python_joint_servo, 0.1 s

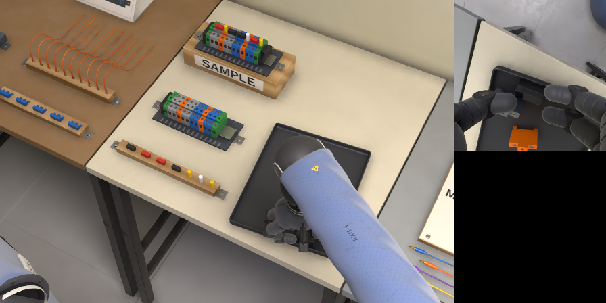R joints 115 53 -115 129 -70 -2 35, 645 -256 877, 20 7 -98, -63 77 -8, 32, tips 0 -28 158, 15 26 160, -15 26 160. Torso joints 573. Base. Camera 27 -706 2181, 40 44 -80, 72 -69 -2
arm.servo_j([2.013, 0.918, -2.012, 2.254, -1.226, -0.027, 0.607])
arm.gripper.move(0.032)
arm.move_thumb(0.000, -0.028, 0.158)
arm.move_index(0.015, 0.026, 0.160)
arm.move_middle(-0.015, 0.026, 0.160)
torso.move(0.573)
base.move(0.000, 0.000, 0.000)

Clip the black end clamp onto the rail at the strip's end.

arm.servo_j([2.006, 0.916, -2.013, 2.253, -1.223, -0.033, 0.606])
arm.move_index(0.015, 0.025, 0.160)
